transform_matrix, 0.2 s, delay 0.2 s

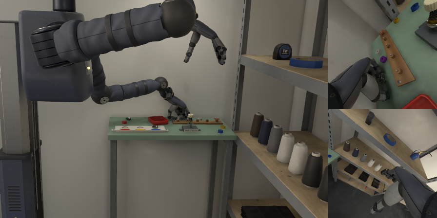R 509 14 379, 0 0 -100, 100 0 0, 96, tips 15 -12 123, 21 106 124, 4 106 125, -13 107 122, -28 104 102. L 493 596 -2, -3 17 -99, -98 -20 0, 23, tips 17 -21 106, 17 -73 107, 6 -44 74, -10 -40 66, -21 -40 59. Base. Camera 300 -1188 511, 6 97 -25, 100 -6 4
right matrix: 0.000 1.000 0.000 0.509 1.000 0.000 0.000 0.014 0.000 0.000 -1.000 0.379; gripper: 0.096; thumb: 0.015 -0.012 0.123; index: 0.021 0.106 0.124; middle: 0.004 0.106 0.125; ring: -0.013 0.107 0.122; little: -0.028 0.104 0.102
left matrix: 0.202 -0.979 -0.034 0.493 -0.964 -0.205 0.168 0.596 -0.171 -0.001 -0.985 -0.002; gripper: 0.023; thumb: 0.017 -0.021 0.106; index: 0.017 -0.073 0.107; middle: 0.006 -0.044 0.074; ring: -0.010 -0.040 0.066; little: -0.021 -0.040 0.059
base: 0.000 0.000 0.000

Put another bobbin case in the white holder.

left matrix: 0.202 -0.979 -0.033 0.493 -0.964 -0.204 0.169 0.595 -0.172 -0.002 -0.985 -0.005; gripper: 0.017; thumb: 0.017 -0.025 0.106; index: 0.016 -0.070 0.107
base: 0.000 0.000 0.001
